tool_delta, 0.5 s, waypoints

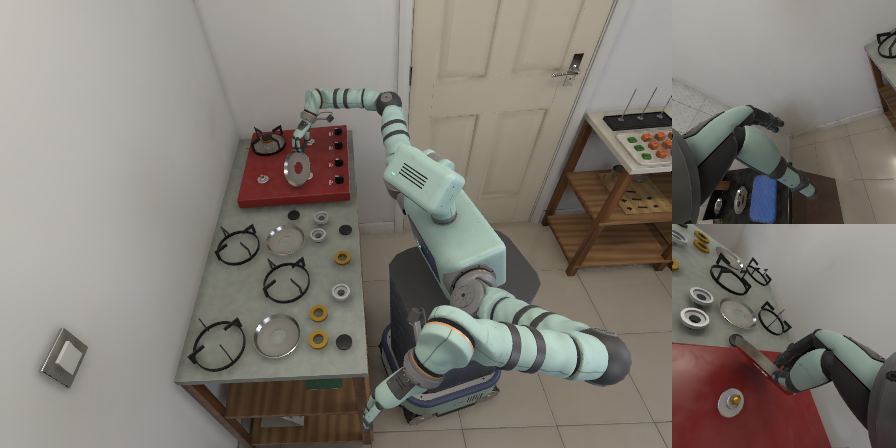R -221 919 1253, -9 99 -9, -70 -13 -70, 0, tips 12 35 103, 20 45 105, 3 45 105. L 28 733 233, 0 100 0, 86 0 51, 81, tips 13 10 103, 18 -89 104, 3 -90 105. Base. Camera 1118, -7 73 68, 100 9 0

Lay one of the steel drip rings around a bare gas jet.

R500442553500499500500t502512495i497488494m501490494 L500500500500500500500 B500500500
